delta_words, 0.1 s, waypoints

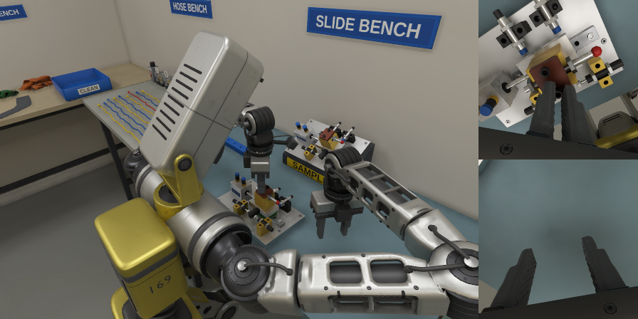R 197 572 515, 0 100 0, 99 0 12, 50. L 30 532 652, 0 100 0, -8 0 -100, 9. Base. Camera 659, -3 55 83, 100 6 0

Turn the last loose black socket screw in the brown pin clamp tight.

R down 1 tipaway 0 L left 1 down 1 away 1 cw 38 close 9 B500500500
